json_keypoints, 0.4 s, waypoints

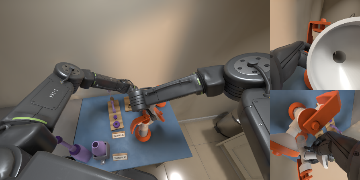R 449 37 174, 72 -44 -54, -14 67 -73, 0, tips 12 47 99, 18 47 104, 4 35 97, -8 35 48, -18 34 44. L 520 12 104, -45 -65 -61, -82 58 -1, 37, tips 21 -17 104, 22 -68 105, 4 -65 105, -8 -36 47, -18 -35 43. Base. Camera 128 19 658, 64 16 -76, 24 -97 0
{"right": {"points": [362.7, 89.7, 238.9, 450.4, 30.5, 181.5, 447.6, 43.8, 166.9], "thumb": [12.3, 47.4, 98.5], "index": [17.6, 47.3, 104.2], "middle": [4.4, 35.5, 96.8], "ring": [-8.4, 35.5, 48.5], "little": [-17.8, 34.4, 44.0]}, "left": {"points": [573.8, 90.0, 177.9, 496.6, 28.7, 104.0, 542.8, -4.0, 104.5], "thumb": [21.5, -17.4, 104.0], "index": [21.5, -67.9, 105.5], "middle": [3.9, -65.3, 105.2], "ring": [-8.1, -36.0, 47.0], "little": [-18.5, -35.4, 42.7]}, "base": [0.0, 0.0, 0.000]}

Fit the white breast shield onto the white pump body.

{"right": {"points": [362.9, 89.9, 239.0, 450.5, 30.7, 181.5, 447.6, 44.0, 166.8], "thumb": [11.5, 36.3, 102.2], "index": [20.7, 49.8, 106.7], "middle": [4.2, 47.0, 104.2], "ring": [-8.4, 36.0, 47.2], "little": [-17.8, 35.5, 42.4]}, "left": {"points": [582.3, 95.4, 174.4, 510.2, 30.7, 100.6, 544.4, 6.4, 100.3], "thumb": [19.2, -59.5, 83.0], "index": [17.3, -38.8, 97.4], "middle": [4.8, -40.8, 94.9], "ring": [-8.3, -34.4, 47.6], "little": [-18.2, -35.4, 42.6]}, "base": [-0.1, 0.0, 0.000]}
